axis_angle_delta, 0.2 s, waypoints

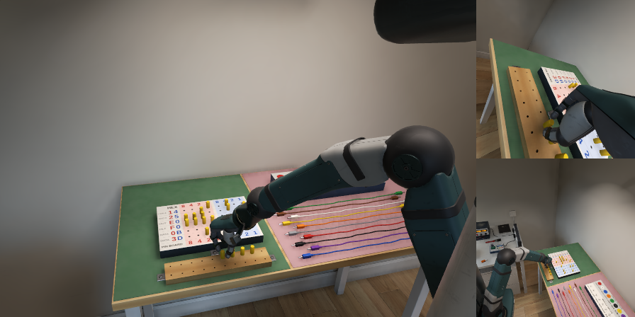R 432 408 46, 0 0 -100, 69 72 0, 10, tips 15 29 124, 15 65 126, 7 43 74. Camera -274 411 692, 89 -5 -45, -4 -100 3

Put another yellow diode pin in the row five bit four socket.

position: 0.0 0.0 -0.1; gripper: 0.6; thumb: 0.0 0.4 0.0; index: 0.0 -0.5 0.0; middle: 0.0 0.0 0.0
